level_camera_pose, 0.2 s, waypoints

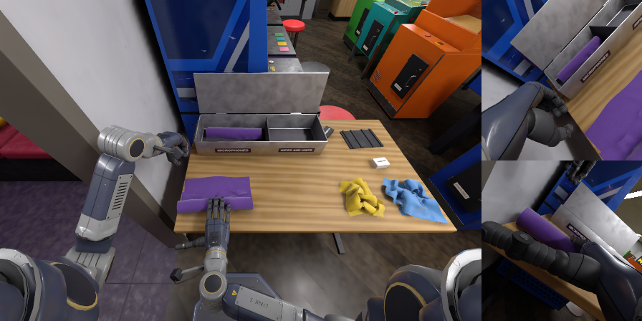R -93 672 221, -3 88 48, -6 -48 88, 96, tips 123 8 35, 26 142 99, 5 150 106, -17 145 98, -40 123 85. L -205 487 391, 2 100 7, -25 7 -97, 22, tips 15 -28 125, 21 -66 126, 4 -66 126, -13 -66 121, -28 -68 110. Base. Head 0 52. Camera 660, 0 79 61, 100 0 0
R477668305497588548494452588096t500500500i500500500m500500500r500500500l500500500 L449622348502600507475507403022t500500500i500500500m500500500r500500500l500500500 B500500500 E500500

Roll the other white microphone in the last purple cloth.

R477669306497588547494453588096i501502497l500500501 Lt500501500
